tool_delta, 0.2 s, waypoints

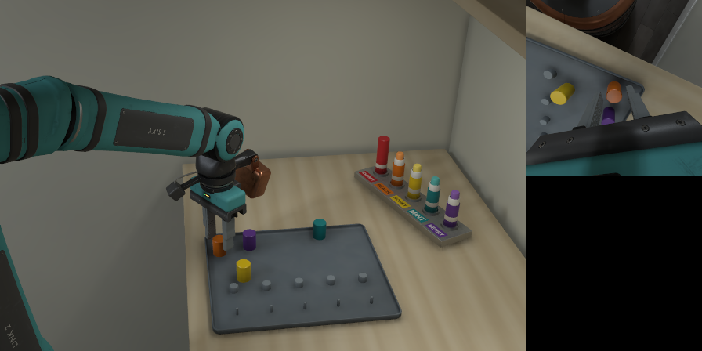R -85 781 1088, 0 100 0, -68 0 73, 42. Camera 823, 0 51 86, 100 0 0

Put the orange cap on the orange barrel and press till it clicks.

R500500509500500500500
